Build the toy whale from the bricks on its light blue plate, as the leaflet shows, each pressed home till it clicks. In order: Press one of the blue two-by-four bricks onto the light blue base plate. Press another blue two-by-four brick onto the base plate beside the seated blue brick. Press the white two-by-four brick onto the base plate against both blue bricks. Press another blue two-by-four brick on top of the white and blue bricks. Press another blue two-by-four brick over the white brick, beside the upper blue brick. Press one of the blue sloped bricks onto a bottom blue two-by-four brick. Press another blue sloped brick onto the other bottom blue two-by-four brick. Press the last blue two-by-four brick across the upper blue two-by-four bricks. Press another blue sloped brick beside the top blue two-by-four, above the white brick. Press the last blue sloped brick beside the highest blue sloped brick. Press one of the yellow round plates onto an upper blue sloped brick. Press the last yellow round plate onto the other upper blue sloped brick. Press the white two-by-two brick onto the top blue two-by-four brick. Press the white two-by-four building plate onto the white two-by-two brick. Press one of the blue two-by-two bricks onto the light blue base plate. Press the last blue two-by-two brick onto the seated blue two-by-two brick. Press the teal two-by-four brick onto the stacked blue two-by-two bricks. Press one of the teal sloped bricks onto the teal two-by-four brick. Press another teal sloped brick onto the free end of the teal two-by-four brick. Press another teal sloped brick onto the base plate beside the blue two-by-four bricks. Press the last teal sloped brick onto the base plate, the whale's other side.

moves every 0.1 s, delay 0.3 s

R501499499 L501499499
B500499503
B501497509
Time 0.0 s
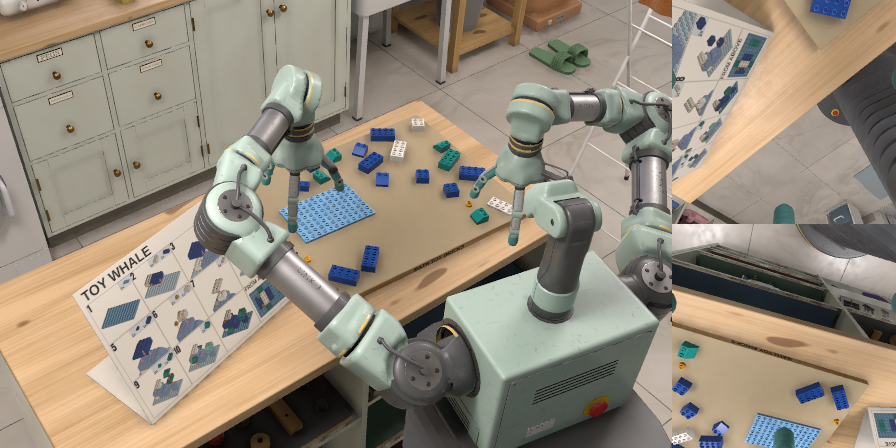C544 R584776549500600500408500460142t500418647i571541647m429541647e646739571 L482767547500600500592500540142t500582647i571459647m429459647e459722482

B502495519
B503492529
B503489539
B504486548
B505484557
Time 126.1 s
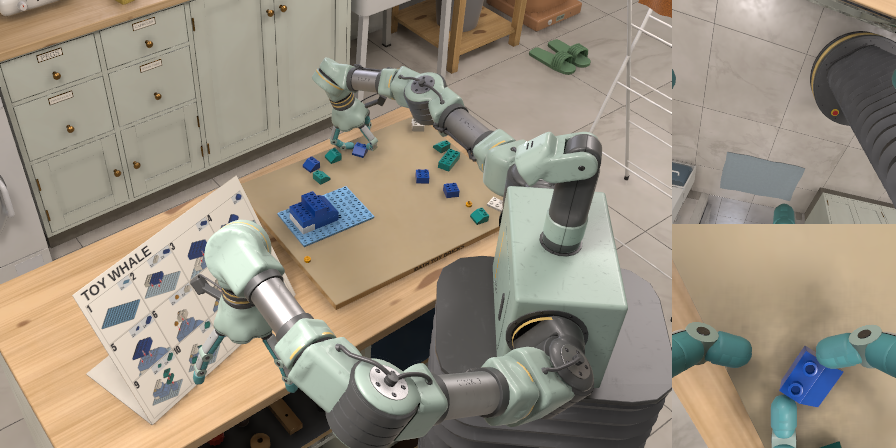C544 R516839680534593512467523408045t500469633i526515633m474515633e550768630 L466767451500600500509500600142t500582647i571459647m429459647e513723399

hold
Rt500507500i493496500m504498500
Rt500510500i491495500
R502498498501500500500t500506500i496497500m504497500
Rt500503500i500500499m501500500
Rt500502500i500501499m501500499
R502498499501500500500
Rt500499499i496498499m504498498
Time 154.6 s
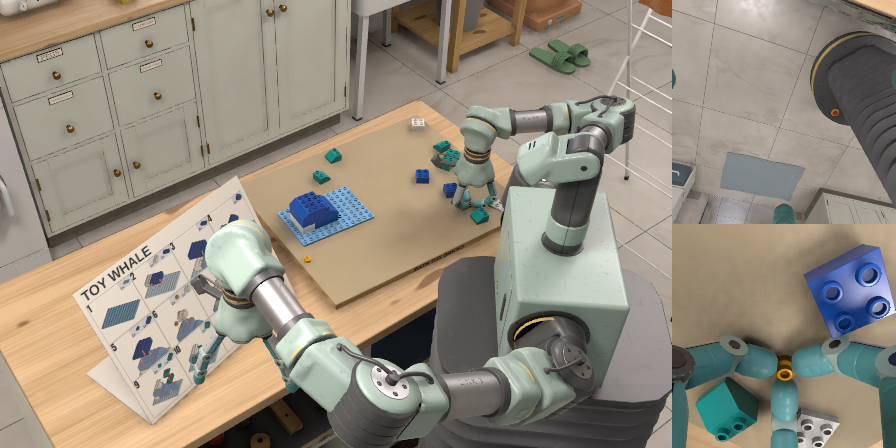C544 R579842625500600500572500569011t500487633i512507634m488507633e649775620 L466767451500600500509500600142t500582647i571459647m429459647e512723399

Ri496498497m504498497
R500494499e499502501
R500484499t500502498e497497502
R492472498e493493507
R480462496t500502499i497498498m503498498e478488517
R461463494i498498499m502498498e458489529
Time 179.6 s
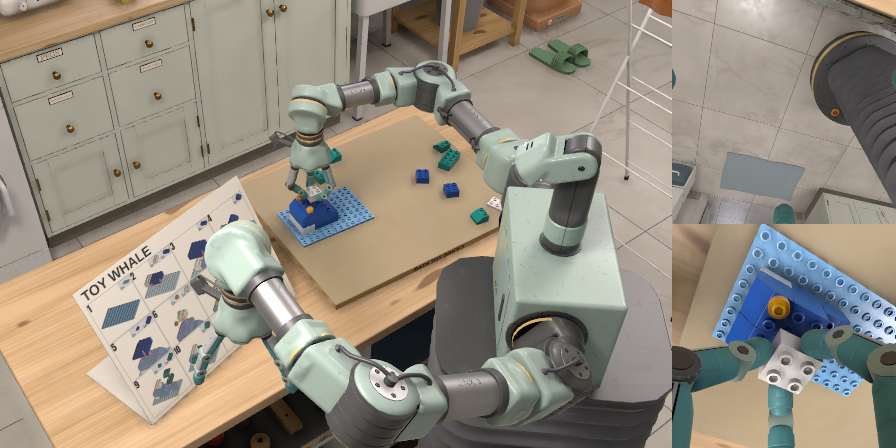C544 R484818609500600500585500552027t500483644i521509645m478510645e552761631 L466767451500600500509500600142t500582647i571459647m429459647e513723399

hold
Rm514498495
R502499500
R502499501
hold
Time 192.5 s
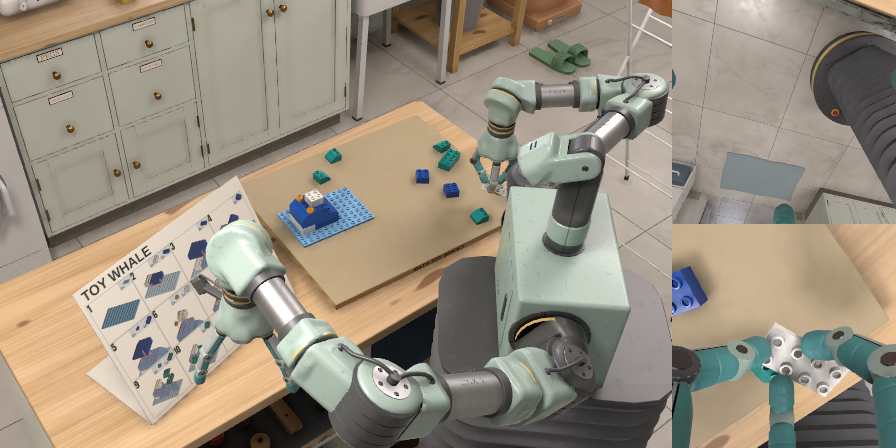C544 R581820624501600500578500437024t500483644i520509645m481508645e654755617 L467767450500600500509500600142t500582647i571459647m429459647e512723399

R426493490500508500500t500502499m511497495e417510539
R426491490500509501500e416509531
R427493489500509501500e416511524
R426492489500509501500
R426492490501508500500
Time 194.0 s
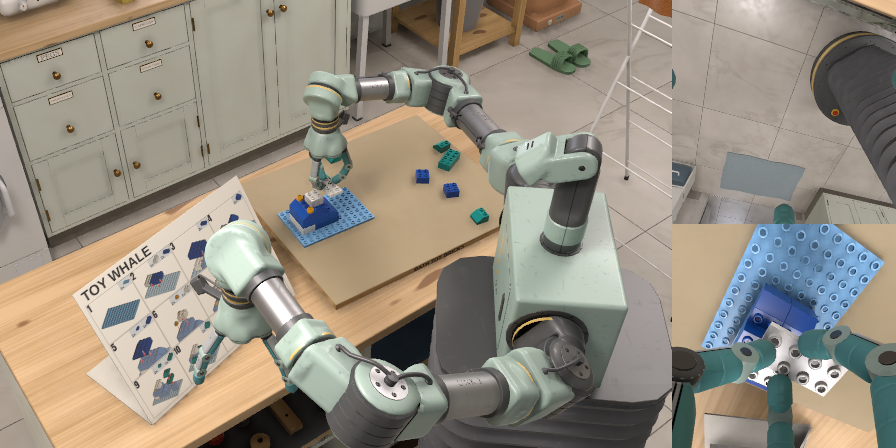C544 R487814613501600500553499415022t500485643i520508645m481508645e555766632 L466768451500600500509500600142t500582647i571459647m429459647e512723399

hold
hold
hold
R503500497503501503500
R504501494506501506500
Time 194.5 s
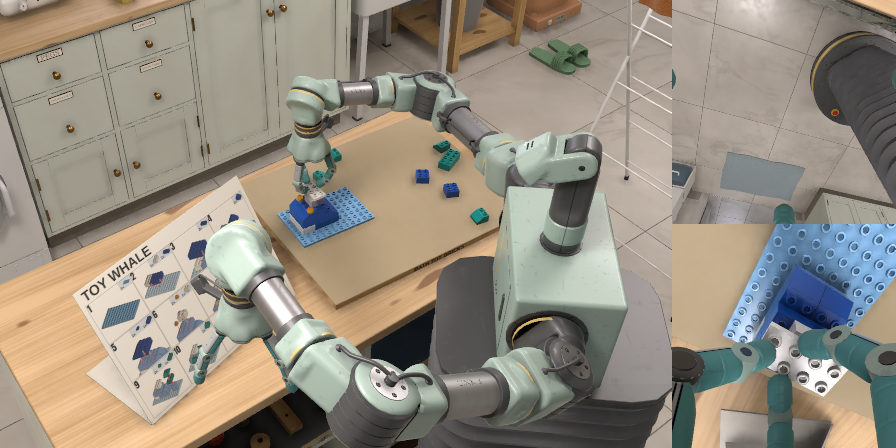C544 R484815613500600500553500415022t500485643i520508645m481508645e551766630 L466767451500600500509500600142t500582647i571459647m429459647e513723399

R504501495506501506500
R503500497
R501500499
R500500498
R501500498
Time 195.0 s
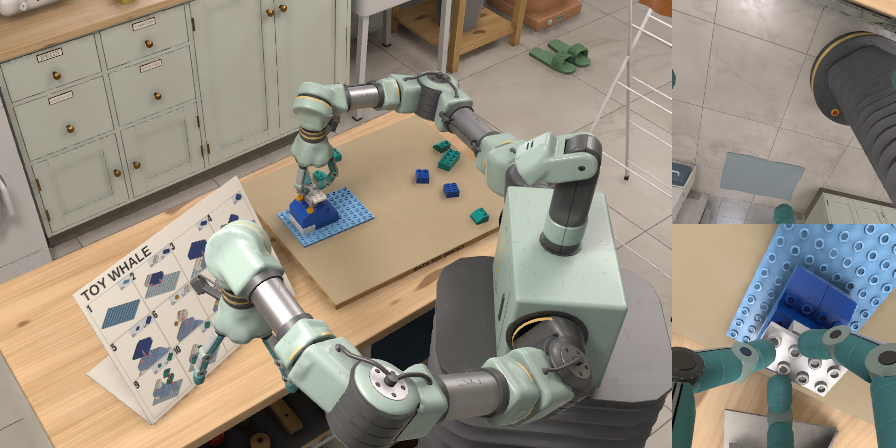C544 R485816612495600506552508415022t500485643i520507645m481507645e554767632 L466767451500600500509500600142t500582647i571459647m429459647e513723399

R502500498i489498496
hold
R503500500
R502501500
hold
R501501499
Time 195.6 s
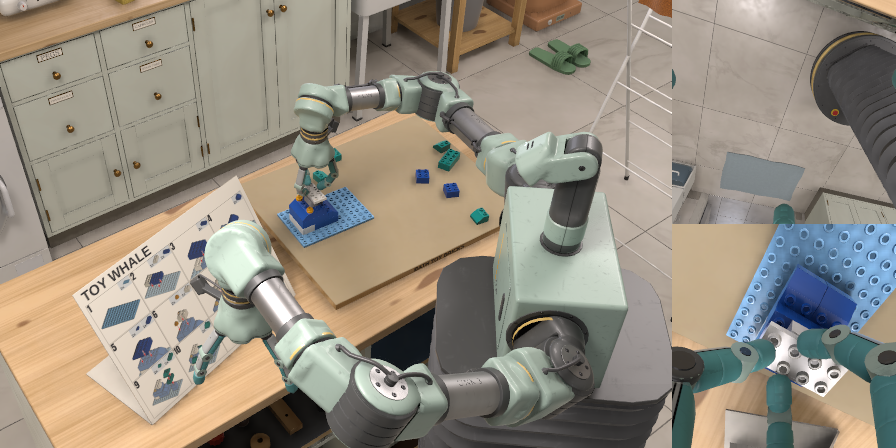C544 R485816612495600506552508415022t500485643i520507645m481507645e554767632 L466767451500600500509500600142t500582647i571459647m429459647e512723399

hold
hold
Rt500499500i491499497m509499497
Rt500493501i498503499m502503499
Rt500485503i506507501m494507501
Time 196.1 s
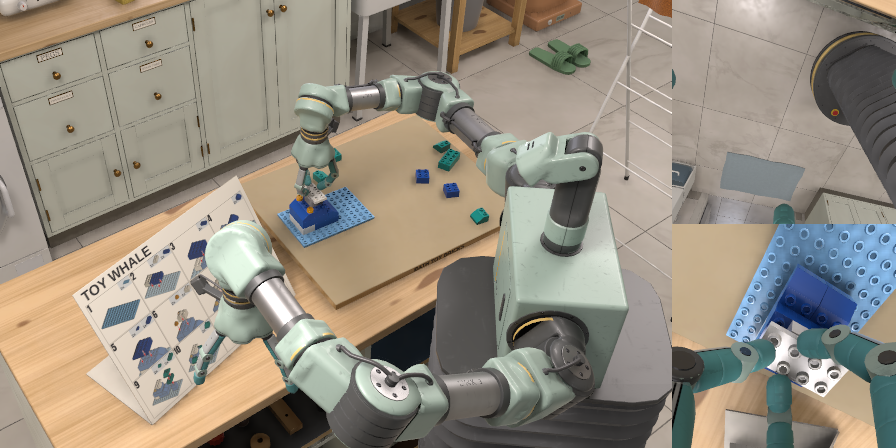C544 R485816612495600506552508415022t500485643i520507645m481507645e554768632 L466767451500600500509500600142t500582647i571459647m429459647e512723399

Rt500484503i509509502m491509502
R501499499i510509502m490509502
Ri505505501m494505501
Rm498502500
hold
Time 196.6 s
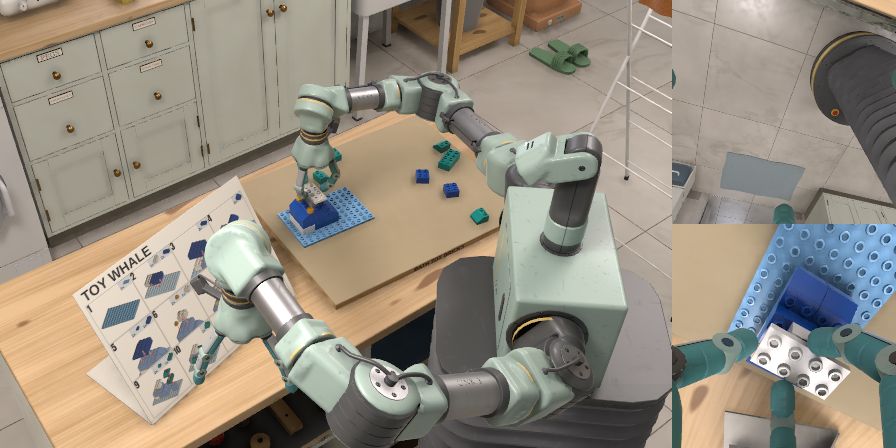C544 R484817612495600506552508415049t500468646i528516646m472516647e554768632 L466767451500600500509500600142t500582647i571459647m429459647e512723399

Ri500499500
R501498499
R501497499
hold
R501496499
R501494499
R502489497502500500500
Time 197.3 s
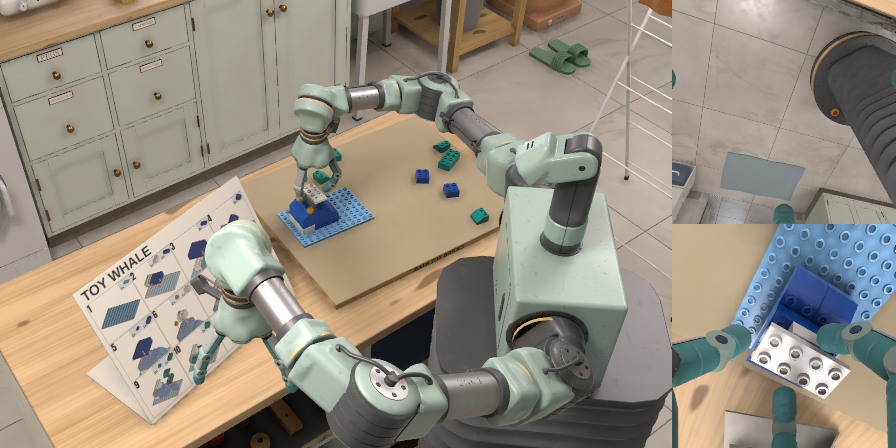C544 R484816612495600506552508415050t500467646i529516646m471517646e554768632 L466767451500600500509500600142t500582647i571459647m429459647e512723399

R502483493504500501500
R502483490504500501500
R502488492503500501500
hold
hold
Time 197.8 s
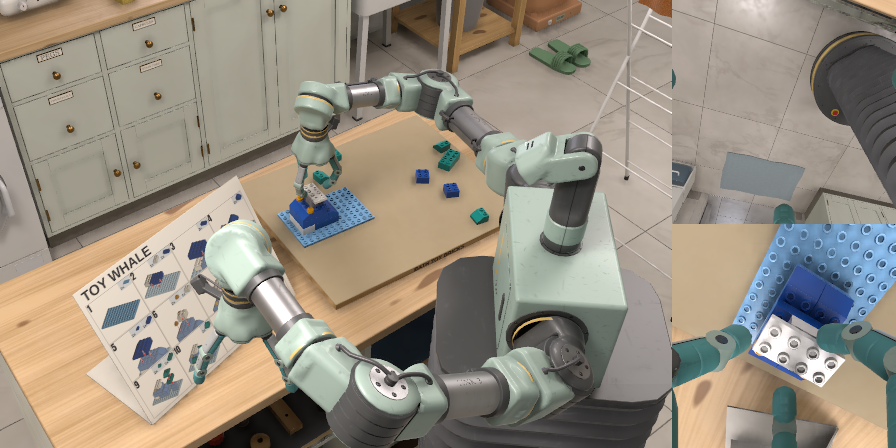C544 R485812610494599509552511415050t500467646i529516646m471517646e553765631 L466767451500600500509500600142t500582647i571459647m429459647e512723399

hold
R501500500500492500500t500504500i497499500m503498500
R501500499500485500500t500512500i490495500m510494500
R502501499500479500500m510494500
R502501499500479500500t500512500i490494500m510494500
R502501500500479500500t500505500i490494500m509494500
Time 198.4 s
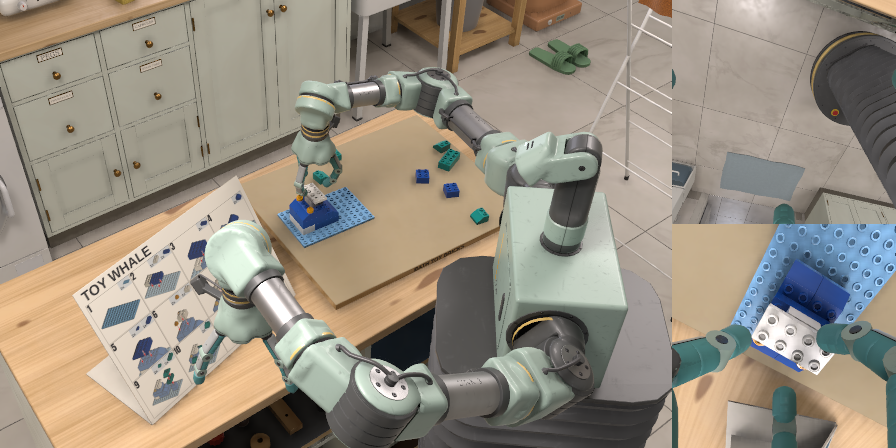C544 R485811610493599510558512420042t500472647i526515646m475515647e553765631 L466767451500600500509500600142t500582647i571459647m429459647e512723399

R501501500500479500500t500505500i496498500m504497500
R501500500500478500500t500504500i495498500m504497500
R501500499500478500500t500504499i496498498m505497498
R501500499500479500500t500511495i486492492m515492492
R501501499500479500500t500503499i496497498m504498498
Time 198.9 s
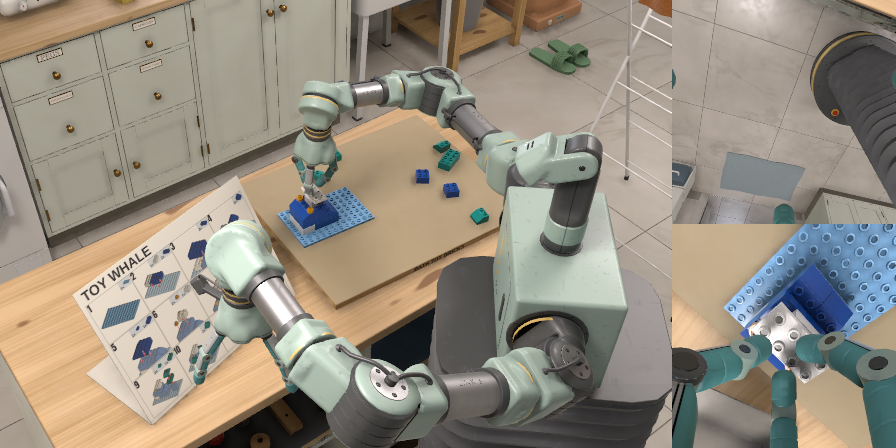C544 R485812610491599507581512443017t500484647i514509647m486508647e555765632 L466767451500600500509500600142t500582647i571459647m429459647e512723399

R501501499500479500500t500507497i492495496m508496496
R501501500500480500500t500495503i505503504m494504504
R501502499500486501500
R501503499m495503503
R502505499
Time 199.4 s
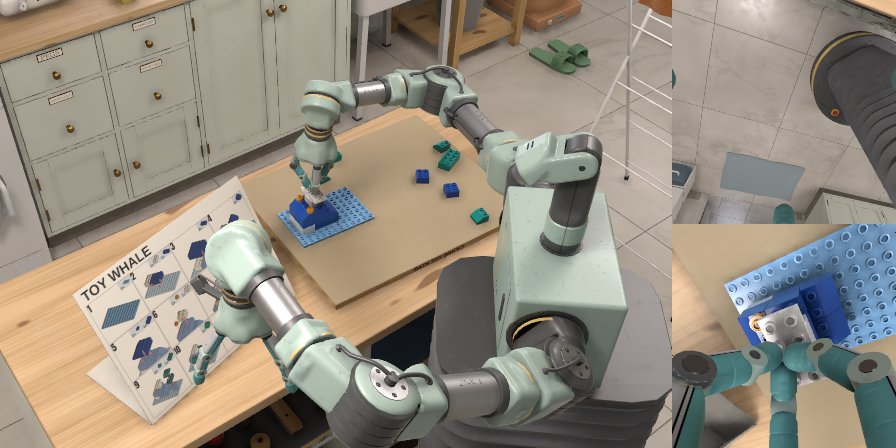C544 R485813610489599503595512472001t500490645i507504644m493504644e557764633 L466767451500600500509500600142t500582647i571459647m429459647e512723399

R502506499
R501510499
R501515499i502502501m498502501
R500517500m496503502
R501517500i505503503
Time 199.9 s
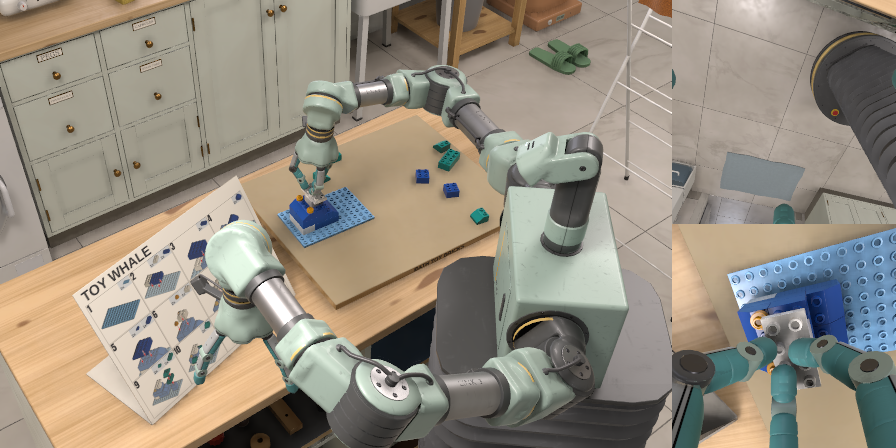C544 R485815610488599503597513478009t500486647i511506646m490505646e558765633 L467767451500600500509500600142t500582647i571459647m429459647e512723399

R501516500i507505505m492505505
R501515501i508506506m490506506
R501509501i509508506m488507507
R501503502t500501499i510509507m487508508
R501497502i512510507m485508508
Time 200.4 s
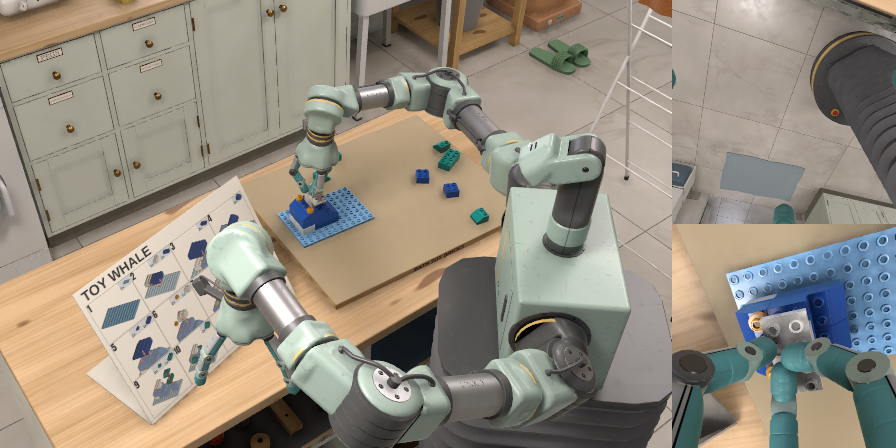C544 R485816609487599503597514478003t500485647i507502643m494503642e557766633 L467767450500600500509500600142t500582647i571459647m429459647e512723399

R502491501i513510507m484508508
R503486500i513509506m484507507
R504484498i512507505m486506505
R503486498i503501501m495502502
Ri495495497m506497497
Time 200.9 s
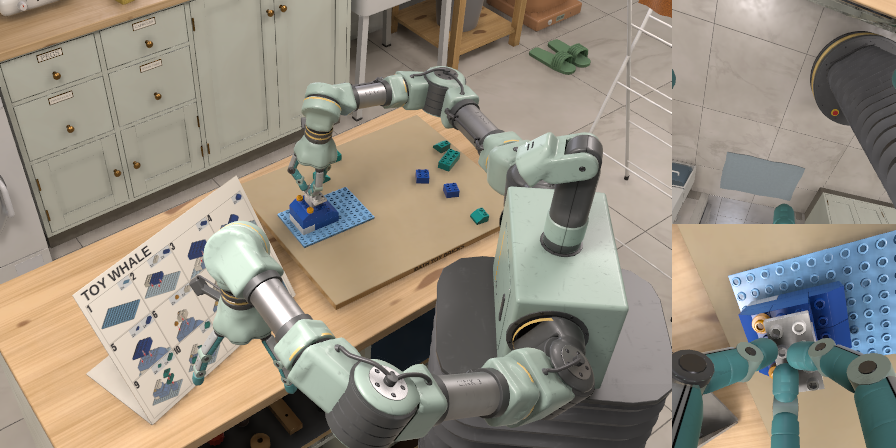C544 R484814610488599503597512478014t500486646i513509648m487508648e557765633 L466768451500600500509500600142t500582647i571459647m429459647e512723399

Ri492494496m510495496
hold
hold
R508496504500499499500t500495501i503501500m498501499
R516495509t500486501i511506500m490506500
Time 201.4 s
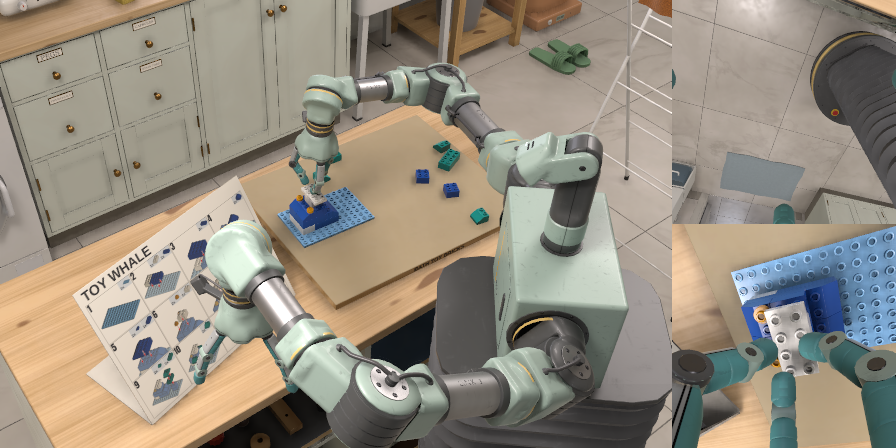C544 R485811610488599503597512478015t500486646i513508647m486508648e557763633 L466767451500600500509500600142t500582647i571459647m429459647e513723399

R530499517500498499500t500482500i516509500m485509500
R541506523499497499500
R551513529499494497500i507504500
R556517533499493497500
R559520534500492496500
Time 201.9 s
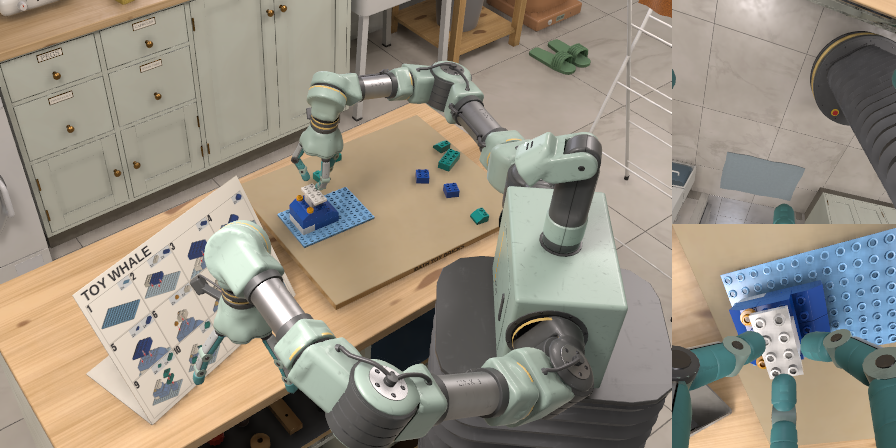C544 R491811613489599503597511479040t500471647i524514647m476514647e566763636 L466767451500600500509500600142t500582647i571459647m429459647e513723399

R559520534500492496500
R559519533500492496500
R558519533499492496500
R558519534500492496500
R558519534500493496500e547497495
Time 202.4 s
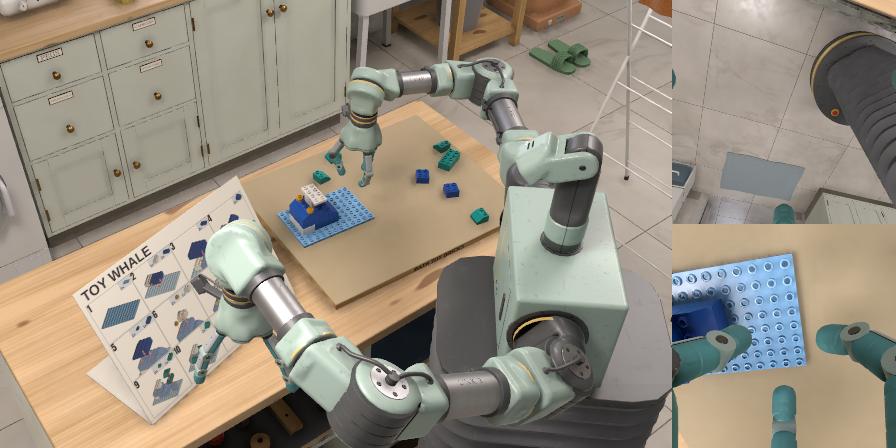C544 R518820630495600501599505492049t500467646i528516647m472517647e591764640 L466767451500600500509500600142t500582647i571459647m429459647e512723399

R555517532500494497500e543498494
R549515528500495498500e536499493
R538511521
R528508515501498499500
R516504507
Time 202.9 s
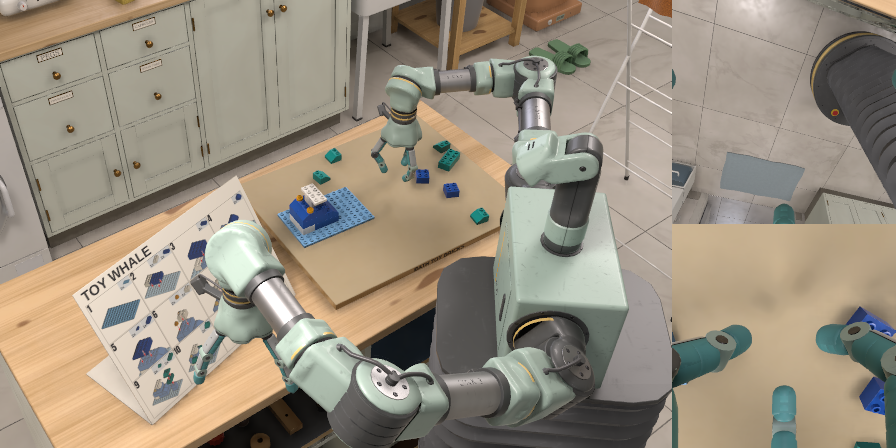C544 R541828644499600499600501501049t500467646i528516647m472517647e613762638 L466768451500600500509500600142t500582647i571459647m429459647e512723399

R507501503500500499500
hold
hold
hold
R501505499501501500500
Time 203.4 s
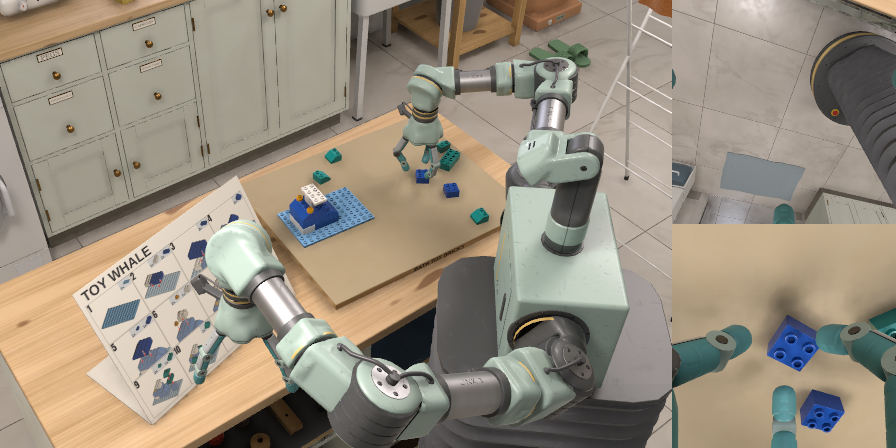C544 R550831649500600500600500504049t500467646i528516647m472517647e618762637 L466767451500600500509500600142t500582647i571459647m429459647e512723399

R501511498501502501500
R501516498
R501514498
R501509499
hold
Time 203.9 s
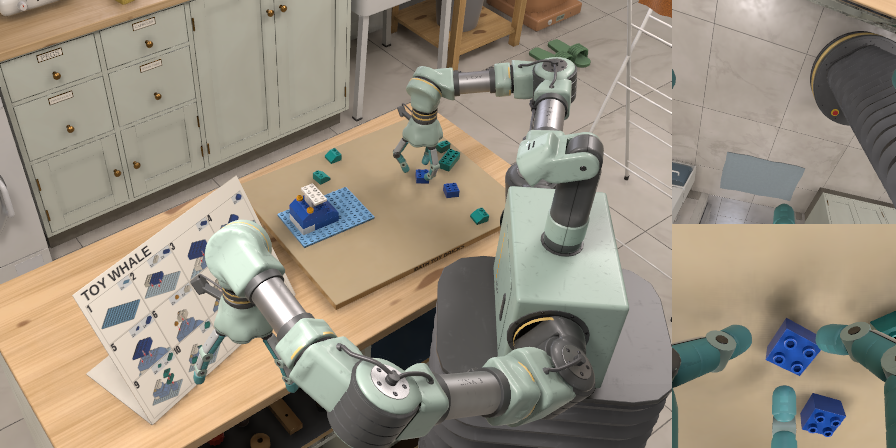C544 R550835649500600500600500502049t500467646i528516647m472517647e618762637 L466767451500600500509500600142t500582647i571459647m429459647e512723399

hold
R501498499
hold
Rt500504501i496498500m504497500
Rt500511501i491495500m505497500
Rt500507500i495497500m505497500
R501498499500500501500t500506500i495497500m505497500
